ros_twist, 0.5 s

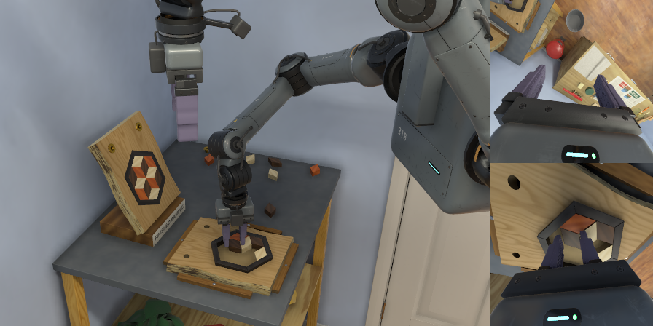R 377 -353 893, 0 0 -100, -100 0 0, 34. L 530 72 1472, 0 0 -100, 0 100 0, 94. Base. Camera 586 842 1839, -17 -85 -50, -98 18 2

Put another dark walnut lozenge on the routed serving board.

right_twist: {linear: {x: -0.067, y: -0.137, z: 0.078}, angular: {x: 0.00, y: 0.00, z: 0.36}}
right_gripper: {position: 0.068}
left_twist: {linear: {x: 0.000, y: 0.000, z: 0.000}, angular: {x: 0.00, y: 0.00, z: 0.00}}
left_gripper: {position: 0.094}
cmd_vel: {linear: {x: 0.000, y: 0.000}, angular: {z: 0.000}}
